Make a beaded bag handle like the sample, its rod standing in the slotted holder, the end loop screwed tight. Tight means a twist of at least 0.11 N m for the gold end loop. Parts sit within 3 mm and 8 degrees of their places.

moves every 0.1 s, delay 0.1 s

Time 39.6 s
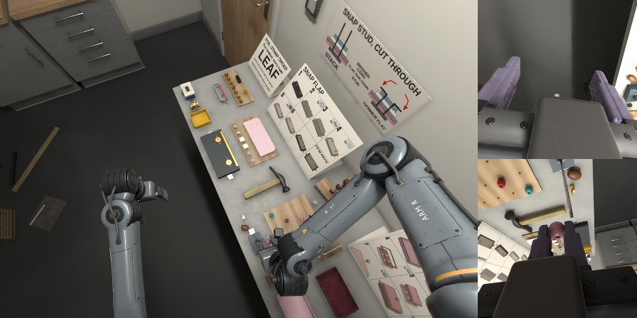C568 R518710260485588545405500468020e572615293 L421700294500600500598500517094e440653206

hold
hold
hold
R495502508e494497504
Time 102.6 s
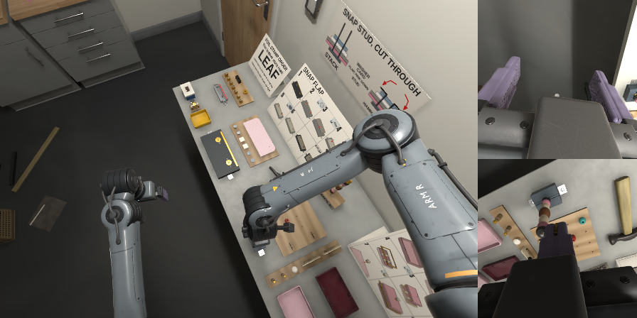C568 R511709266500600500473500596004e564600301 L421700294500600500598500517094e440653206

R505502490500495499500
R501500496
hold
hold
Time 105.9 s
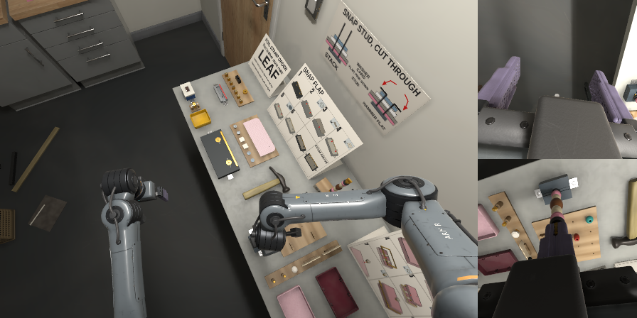C568 R516714263501600500467500594004e585626279 L421700294500600500598500517094e440653206

R495501498500520501500e495499504
R497501498500539501500e500497503
R499501499500547501500e502500499
R498501500500548501500e502499500
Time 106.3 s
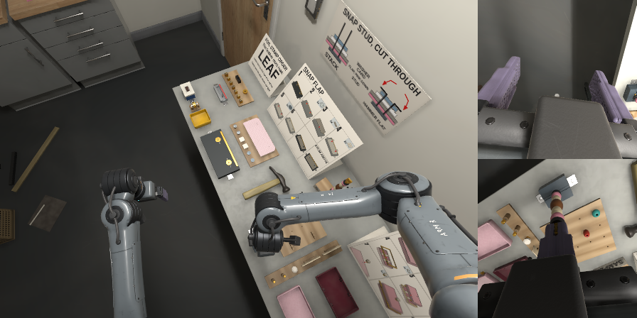C568 R515714262501600500515500599004e583626281 L421700294500600500598500517094e440653206

R499501500500548501500e503500499
R499501500500548501500e503499501
R499501500501548501500e504501498
R499501501501548501500
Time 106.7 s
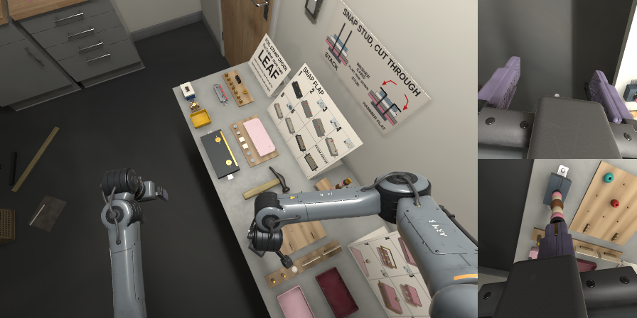C568 R515713262501600499572500570004e583626281 L421700294500600500598500517094e440653206

R499501501501548501500
R500501501501544500535e506509489
R500501501501527500500
hold
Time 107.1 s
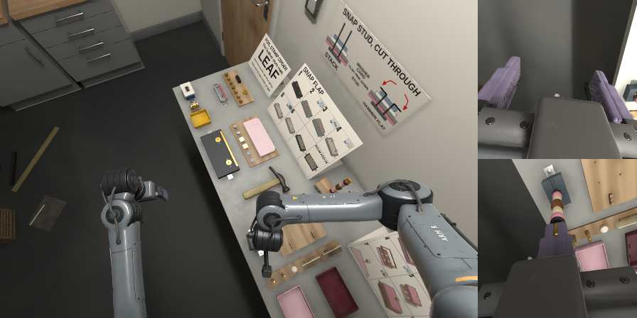C568 R514714262501600499599500510004e585629277 L421700294500600500598500517094e440653206

hold
R500500500501500500500
hold
hold
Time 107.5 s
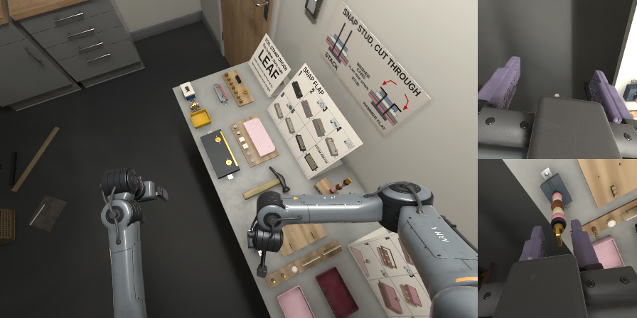C568 R514714262500600500600500507039e585629276 L421700294500600500598500517094e440653206

hold
R500500500500477500500
R500500500500453500500
R500500500500446500500e496487515
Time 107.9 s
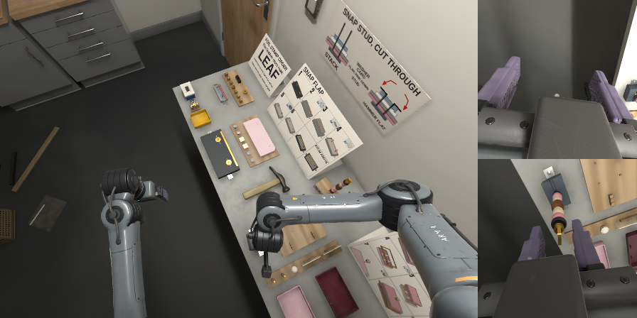C568 R514714262500600500586500550039e584628279 L421700294500600500598500517094e440653206

R500500500500447500500
R500500501500446500500
R500500500499446500500
R500499500500446500500e492487514
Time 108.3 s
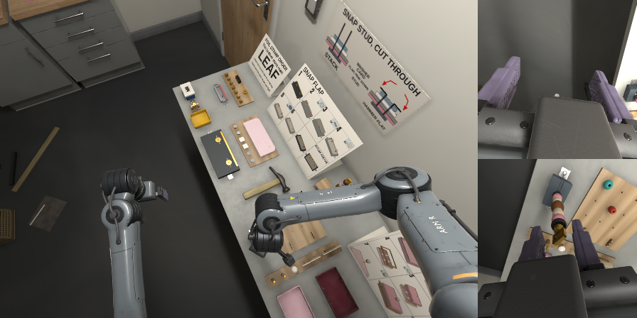C568 R515714262500600500531500595039e582622284 L421700294500600500598500517094e440653206

R500499500500446500500
R500500500500446500500
R500500500500446500500e490485513
R500500500500446500500
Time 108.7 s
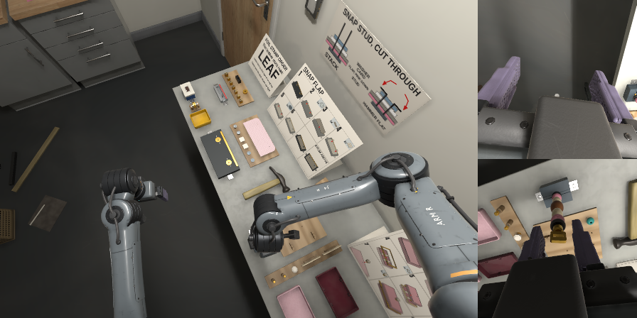C568 R515714262500600501450500586039e578616290 L421700294500600500598500517094e440653206

R500500500500446500500
R500500500500446500500e487485512
R500500500500446500500
R500500500500447500500
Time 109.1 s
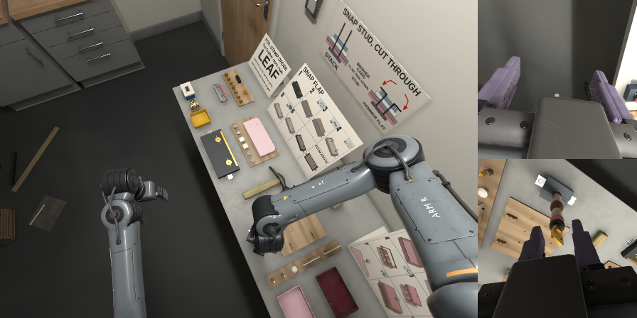C568 R514714262500600501401500510039e572609296 L421700294500600500598500517094e440653206

R500500500500447500500
R500499500500446500500
R500499500500446500500e491491505
R500500500500446500500e499499500
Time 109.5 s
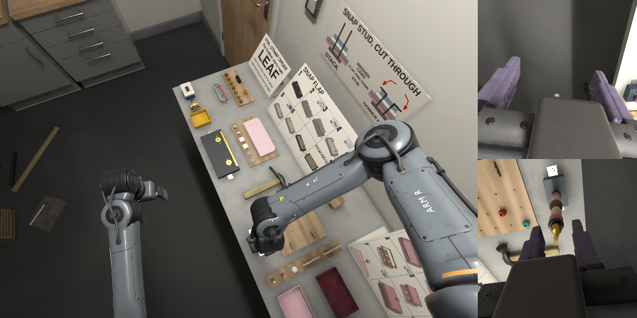C568 R515713262500600500419500441039e567604299 L421700294500600500598500517094e440653206

R500500500500446500500e499499500
R500500500500446500500e499499500
R500500500500446500500e502502499
R500500500500446500500e499500500
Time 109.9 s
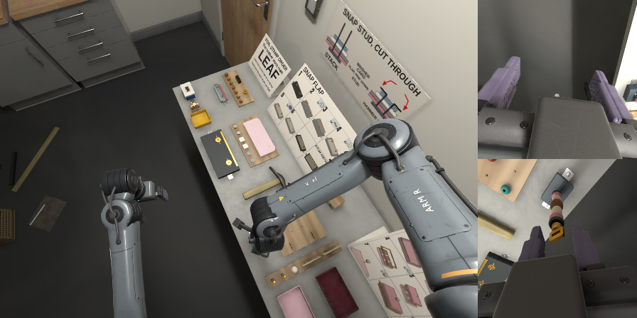C568 R515714262500600500490500401039e567604299 L421700294500600500598500517094e440653206

R500500500500446500500e498498501
R500500500500446500500e501502499
R500500500500446500462e499501499
R500500500500446500500e498498501
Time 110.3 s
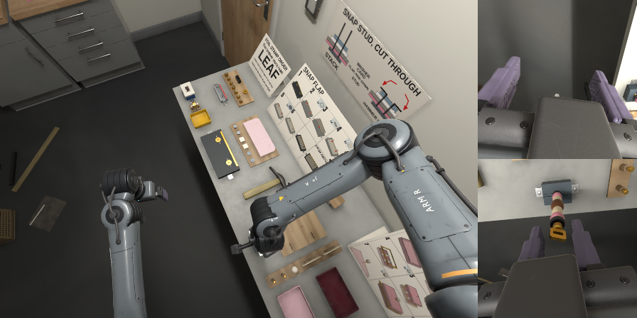C568 R515713262500600500567500426039e567604299 L421700294500600500598500517094e440653206

R500500501500450500500
R500500500500469500500
R500500500500489500500
hold
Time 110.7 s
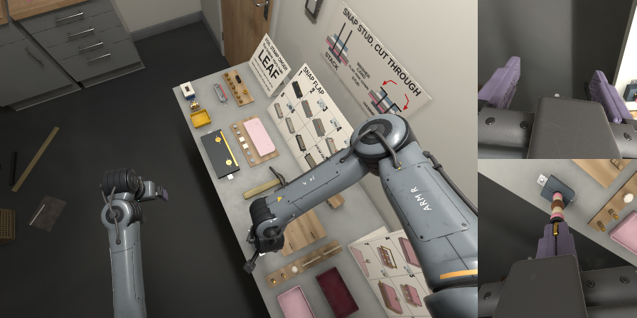C568 R515713262500600500594500466004e564601300 L421700294500600500598500517094e440653206

hold
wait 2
R500500500500524500500
R500500500500547500500
R500500500500554500500
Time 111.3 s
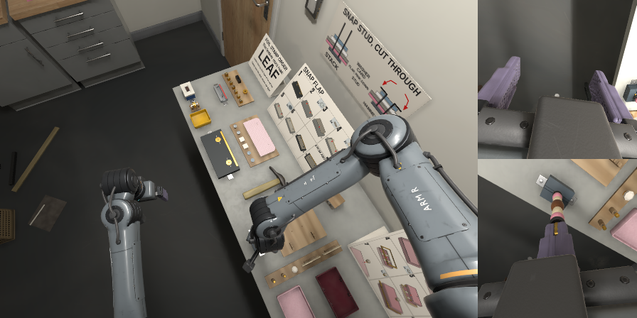C568 R515713262500600500582500443004e568605299 L421700294500600500598500517094e440653206

R500500500500554500500
R500500500500554500500
R500500500500554500500
R499500500500554500500
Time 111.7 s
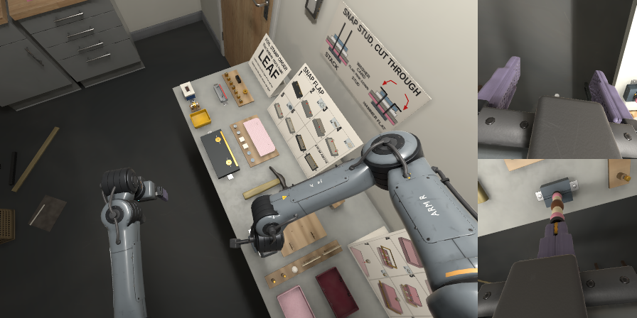C568 R515713262500600500503500400004e575612294 L421700294500600500598500517094e440653206

R499500500500554500500
R500500500500554500500
R500500500500554501500
R500500500501554501500
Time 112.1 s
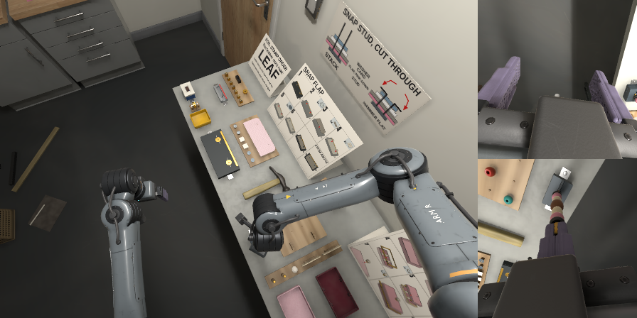C568 R515714262500600500427500431004e580618288 L421700294500600500598500517094e440653206

R499500500500554500500
R499500500500553500500
R500500500500554500500
R500500500500554500500
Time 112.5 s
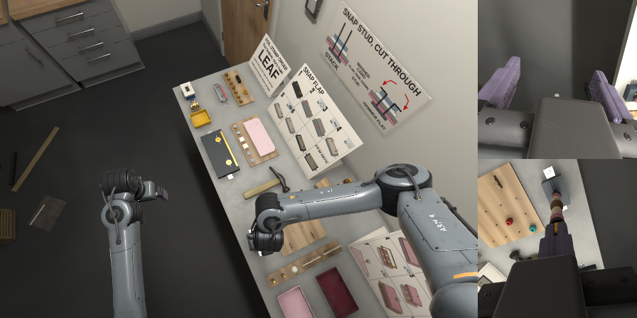C568 R515714262500600500400500497004e584624282 L421700294500600500598500517094e440653206

R500500500500554500500e502505494
R500500500500554500500e500501499
R500500500500554500500e498498502
R500500500500554500500e498499501
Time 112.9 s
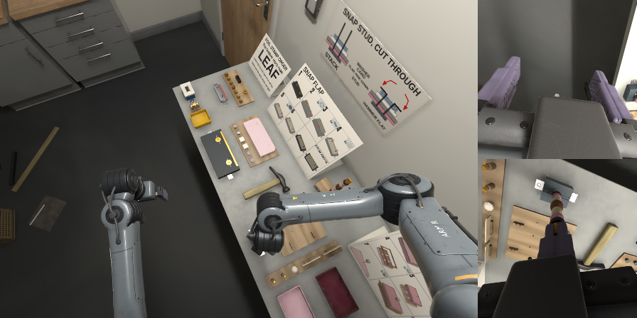C568 R515714262500600500431500572004e584626281 L421700294500600500598500517094e440653206

R500500500500554500500e498499501
R500500500500554500500e498498502
R500500500500554500500e499500500
R500500500500554500500e500501500
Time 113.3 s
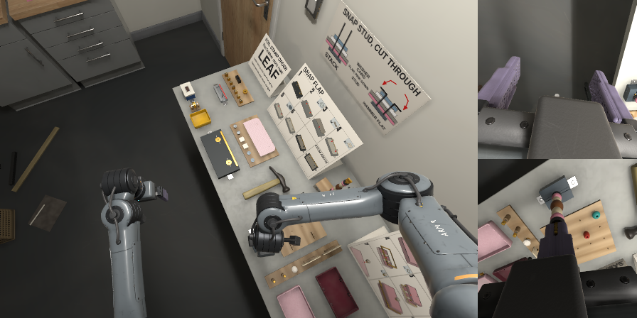C568 R515714262500600500508500600004e584626281 L421700294500600500598500517094e440653206

R500500500500554500500e500501499
R500500500500554500500e499499501
R500500500500554500500e501501498
R500500500500554500500
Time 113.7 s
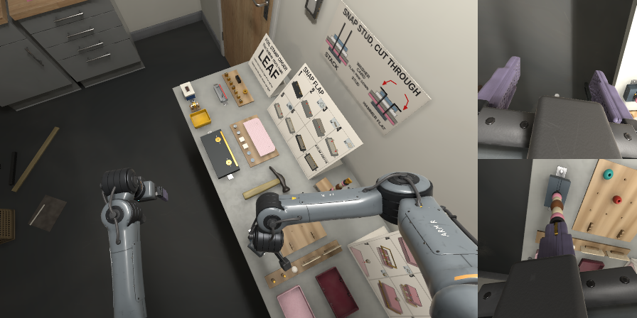C568 R515714262500600500579500561004e584626280 L421700294500600500598500517094e440653206

R500500500500551500535
R500500500500531500500
R500499500500510500500
hold
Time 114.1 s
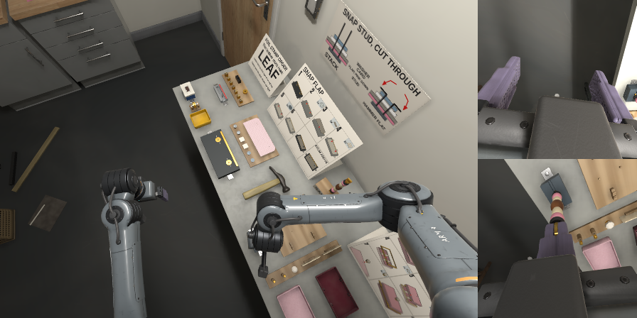C568 R515714262501600500600499507018e585629277 L421700294500600500598500517094e440653206

hold
hold
hold
hold
R500500500500477500500e498493509
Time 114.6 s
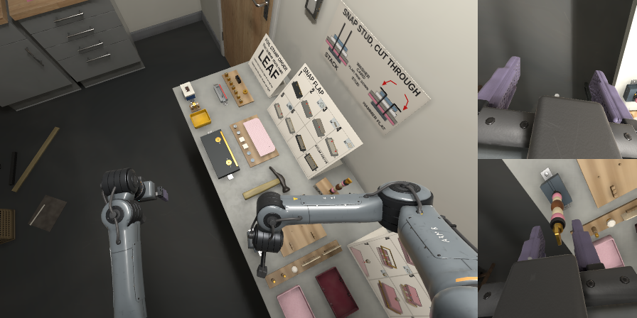C568 R515714262501600500600500507039e585629277 L421700294500600500598500517094e440653206

R500500500500453500500
R500500501500446500500
R500500500500446500500
R499500500499446500500e493487515
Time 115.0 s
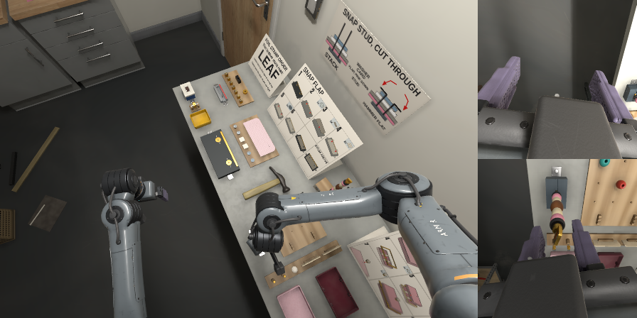C568 R515714262500600500567499575039e583624282 L421700294500600500598500517094e440653206

R499500500499447500500
R500500500500447500500
R501500499500446500500e492486513
R500500500500446500500
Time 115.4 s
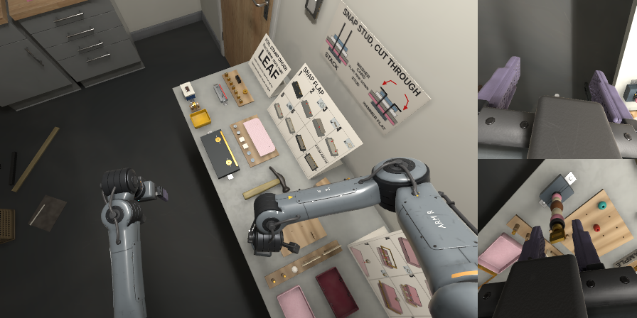C568 R515714262500600500490500599039e579618288 L421700294500600500598500517094e440653206

R500500501500446500500
R500500499500446500500e489486512
R500499500500446500500
R500500500500446500500
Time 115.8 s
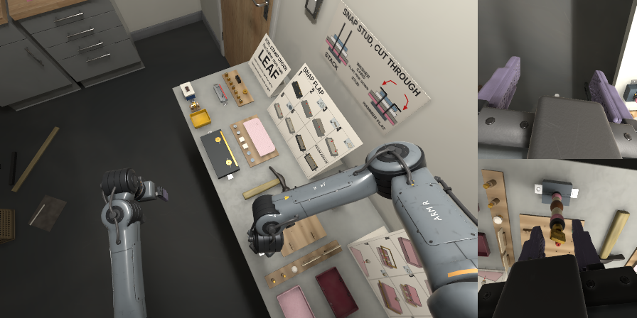C568 R515714262500600501413500550039e574612294 L421700294500600500598500517094e440653206

R500500500500446500500e486484511
R500500500500446500500
R500500501500446500500
R500500500499446500500e491490506
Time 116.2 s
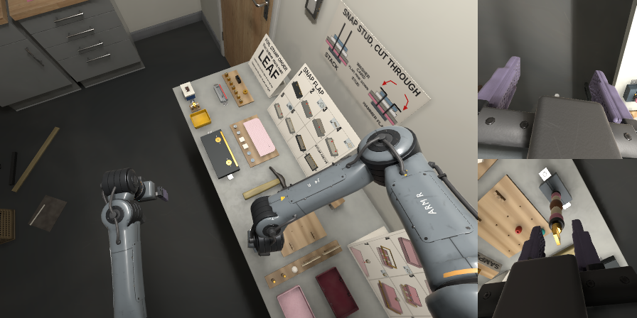C568 R514714262500600500405500469039e568605298 L421700294500600500598500517094e440653206

R500499500500447500500e495495503
R501500499500446500500e499499501
R500500500500446500500e502502499
R499500500500446500500e500500500
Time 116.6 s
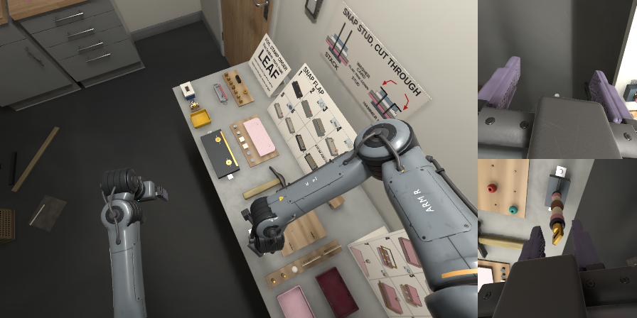C568 R515714262500600500450500413039e567604299 L421700294500600500598500517094e440653206

R500500500500446500500e499498501
R500500500500446500500e502501499
R500500500500446500500e501500500
R500500500500446500500e498498501
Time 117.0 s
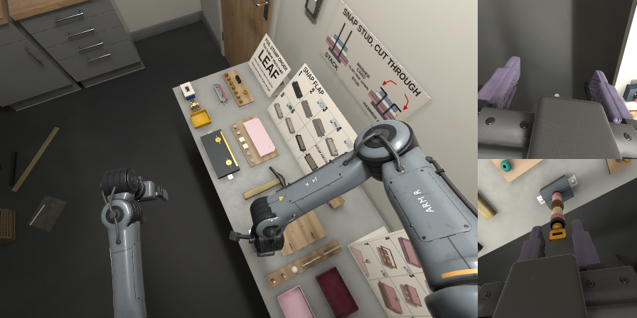C568 R515714262500600500531500405039e567604299 L421700294500600500598500517094e440653206

R500499500500446500462e496497502
R500500500500446500500e500500500
R500500500500450500500
R500500500500469500500e495496502
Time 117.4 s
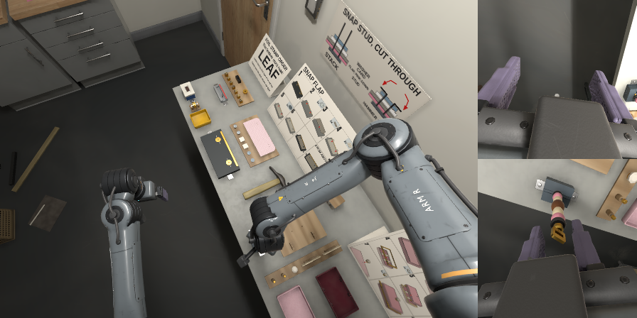C568 R515714262500600500593500462019e565603300 L421700294500600500598500517094e440653206

hold
hold
hold
hold
hold
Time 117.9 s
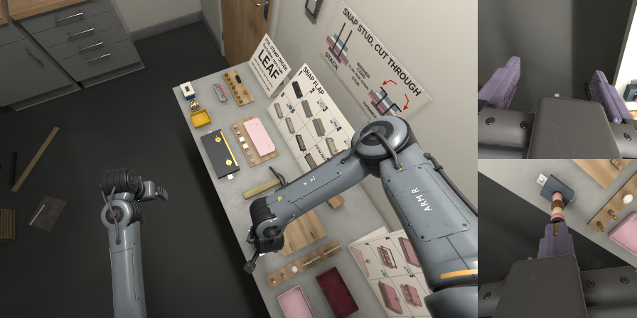C568 R514713262500600500594500465004e565602300 L421700294500600500598500517094e440653206

R500500500500523500500
R500500500500546500500
R500500499500553500500
R500500500500554500500
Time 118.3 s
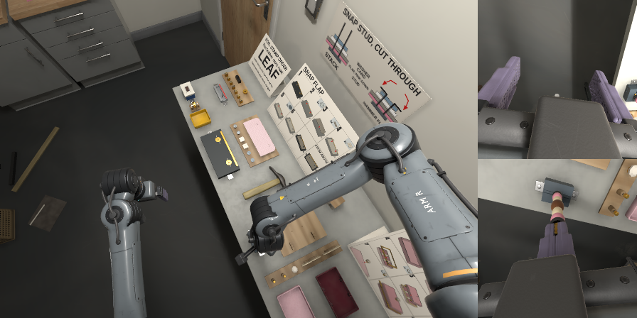C568 R515713262500600500561500421004e570607297 L421700294500600500598500517094e440653206

R500500500500554500500
R500500500500554500500
R500500500500554500500
R500500500500554500500
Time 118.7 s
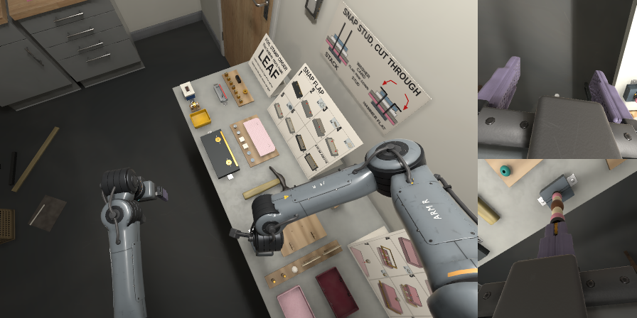C568 R515713262500600500482500402004e576614292 L421700294500600500598500517094e440653206

R500500500500554501500
R500500500500554501500
R499500500500554500500
R499500500500554500500
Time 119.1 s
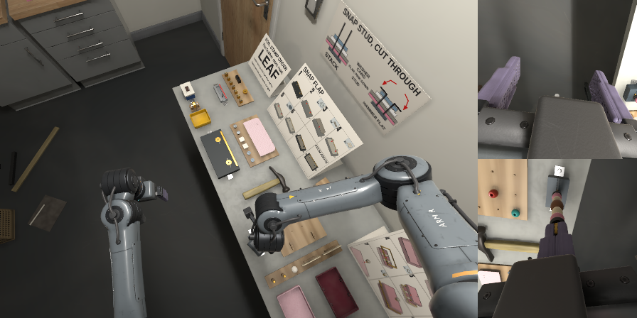C568 R515713262500600500415500448004e581621286 L421700294500600500598500517094e440653206

R500500500500554500500
R500500500500554500500
R500500500500554500500e504509489
R500500500500554500500e500502497
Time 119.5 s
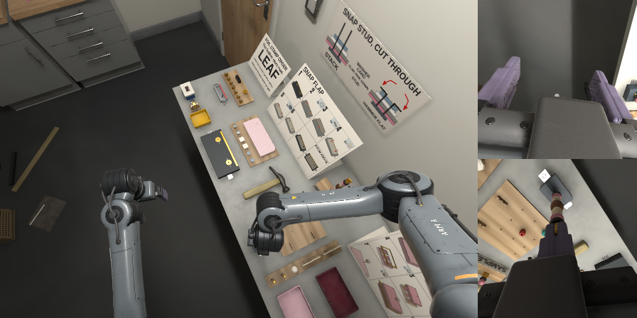C568 R515714262500600500408500538004e584626280 L421700294500600500598500517094e440653206

R500500500500554500500e499500500
R500500500500554500500e499500501
R500500500500554500500e498498502
R500500500500554500500e499500500
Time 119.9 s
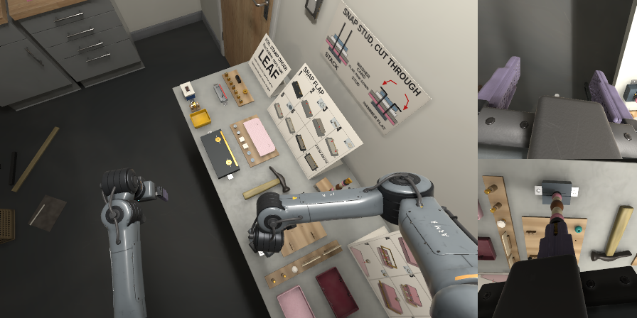C568 R515714262500600500457500590004e584625281 L421700294500600500598500517094e440653206

R499500500500554500500e499500500
R500500500500554500500e500501499
R500499500500554500500e499499501
R500499500500554500500e500499501
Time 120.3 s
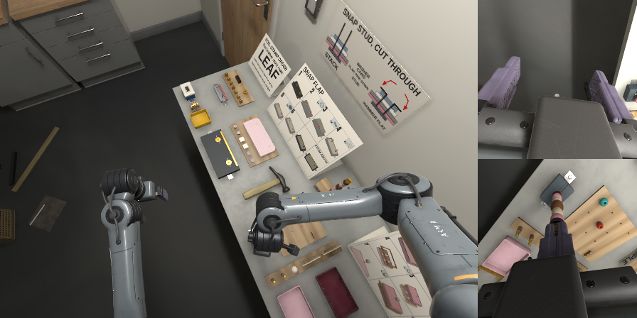C568 R515714262500600500538500592004e584626281 L421700294500600500598500517094e440653206

R500500500500554500500e499499501
R500500500500554500500
R500500500500554500500e504508490
R500500500500551500535
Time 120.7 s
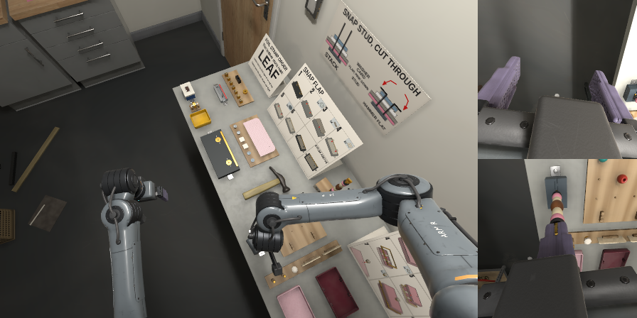C568 R515714262500600500594500534004e584627279 L421700294500600500598500517094e440653206

R500500500500531500500
R500500500500510500500
hold
hold
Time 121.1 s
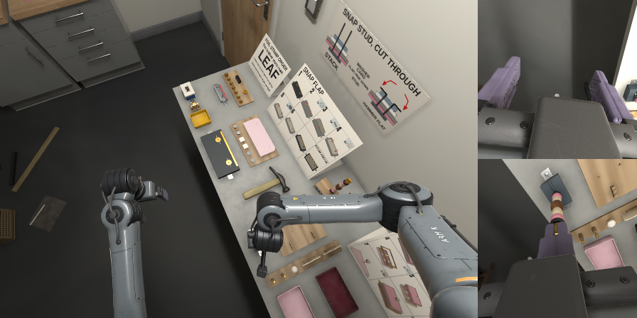C568 R515714262501600500600500507012e585629277 L421700294500600500598500517094e440653206

hold
hold
hold
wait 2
R500500500500477500500
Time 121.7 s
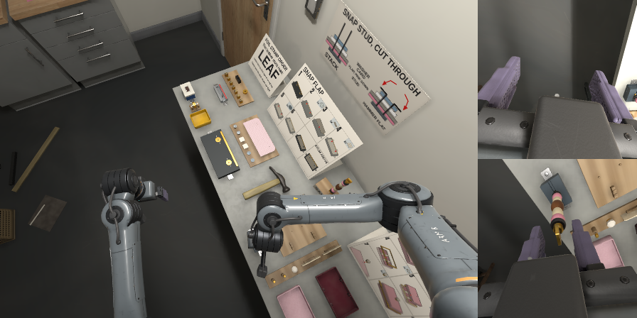C568 R515714262500600500600500507039e585629277 L421700294500600500598500517094e440653206

R500500500500454500500e496490512
R500500500500447500500
R500500500500446500500
R500500499500446500500e494488514
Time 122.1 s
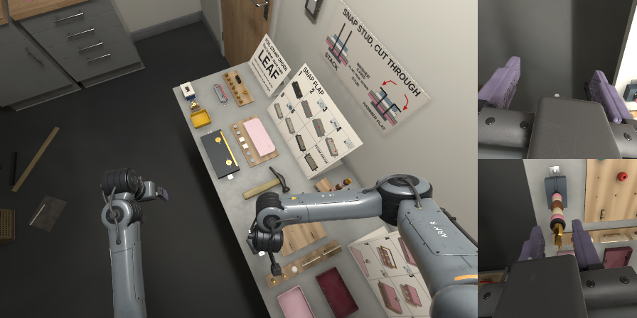C568 R515714262500600500567499574039e583625282 L421700294500600500598500517094e440653206

R500499500500446500500
R500499501500446500500
R500500500499446500500e492486513
R500500500499446500500
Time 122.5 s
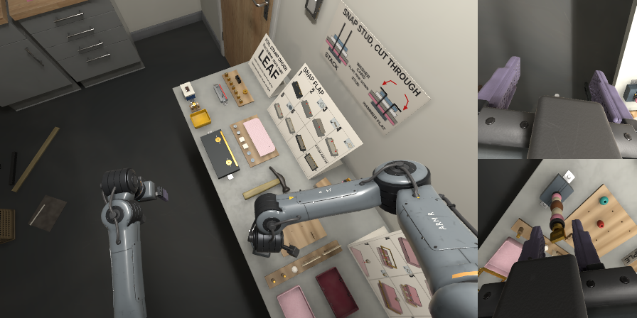C568 R515714262500600500490500599039e580619288 L421700294500600500598500517094e440653206

R499500500500446500500
R500500499500446500500e489486513
R500500500500446500500
R500500501500446500500
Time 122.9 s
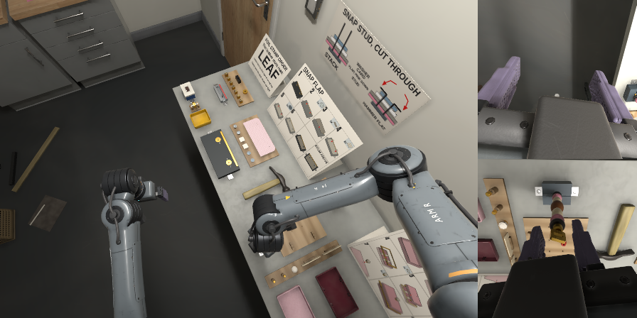C568 R514714262500600500419500558039e575613293 L421700294500600500598500517094e440653206

R500500500500446500500e486484511
R500499500500446500500
R500499501500446500500
R500500500500447500500e490489507
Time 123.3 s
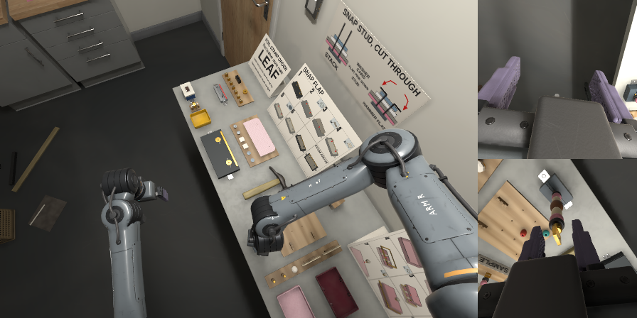C568 R514714262500600500401500489039e568606298 L421700294500600500598500517094e440653206

R500500500500446500500e493493504
R500500499499446500500e499498501
R500500500500446500500e502501499
R500500500500446500500e499499501
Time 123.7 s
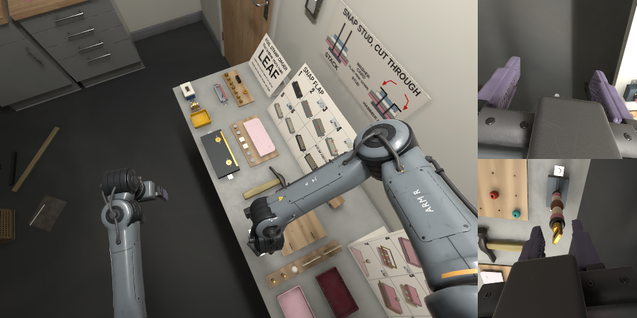C568 R514714262500600500441500419039e567604299 L421700294500600500598500517094e440653206

R500500500500446500500e500499501
R500500500500446500500e502502499
R500500499500446500500e499499500
R500500500500446500500e499499501
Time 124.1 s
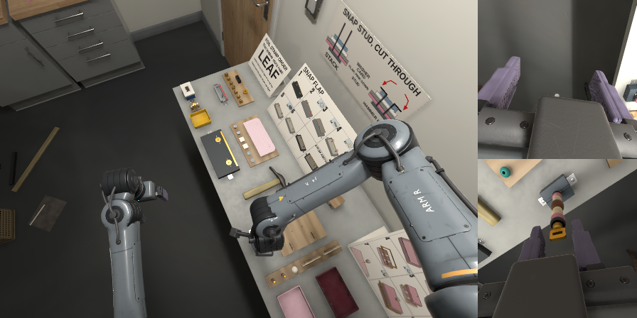C568 R515714262500600500521500402039e567604299 L421700294500600500598500517094e440653206

R500500501500446500462e499499501
R500500500500446500500
R499499500500450500500
R500500500500470500500
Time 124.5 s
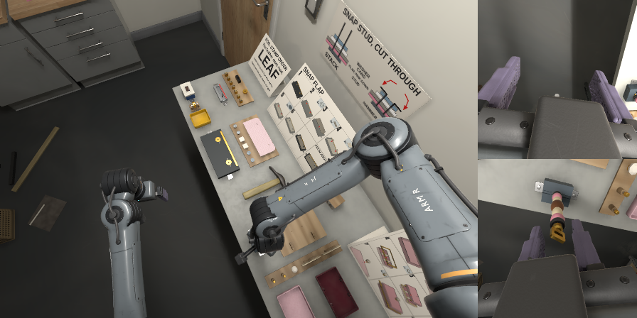C568 R514713262500600500586500449039e563601301 L421700294500600500598500517094e440653206

R501500500499490500500
hold
R500500501500500500500
hold
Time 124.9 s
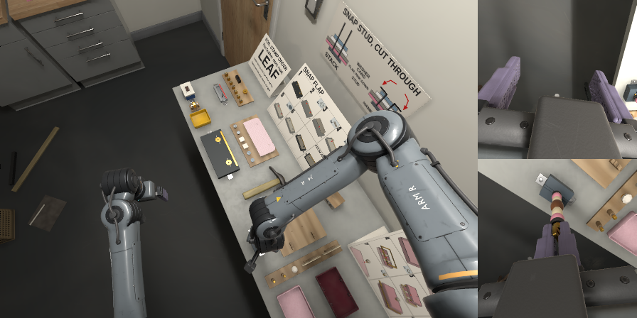C568 R515713262500600500594500466004e562600301 L421700294500600500598500517094e440653206

hold
R500500500500523500500
R499500500500547500500
R500500500500554500500
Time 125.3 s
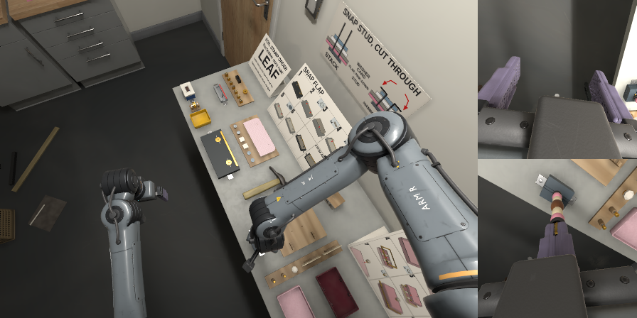C568 R515713262500600500582500443004e566603299 L421700294500600500598500517094e440653206

R500500500500554500500
R500500500500553500500
R500500499500554500500
R500500499500554500500
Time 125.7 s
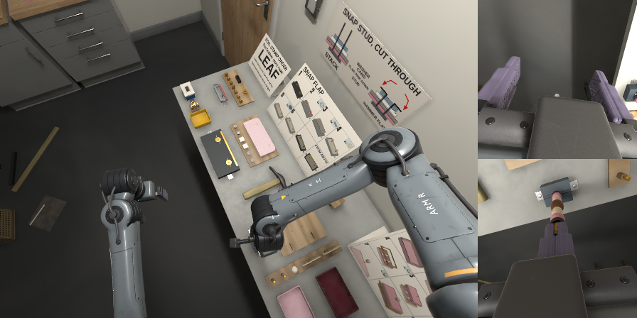C568 R515713262500600500503500400004e573610295 L421700294500600500598500517094e440653206

R500500500500554500500
R500500500500554500500
R500500500500554500500
R500500500500554500500
